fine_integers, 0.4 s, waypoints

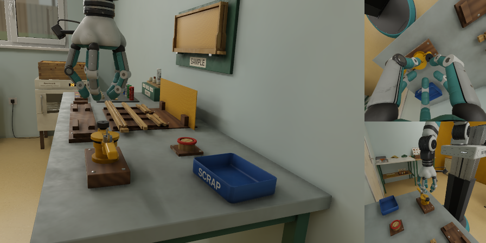R 487 135 168, 0 0 -100, 99 -10 0, 41, tips 0 -29 147, 27 -9 146, 17 23 146, -16 23 146, -27 -9 146. Base. Camera 371 -467 257, 45 86 -24, 89 -45 6
48692,13462,16808,-23300,-21012,10,4111,0,-2929,14681,2748,-879,14637,1653,2280,14603,-1646,2293,14609,-2742,-882,14636,0,0,0

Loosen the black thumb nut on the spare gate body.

48909,13825,15649,-27103,-15933,27,3491,0,-2710,14667,2648,-879,14637,1652,2280,14703,-1646,2293,14709,-2642,-882,14636,2,0,0
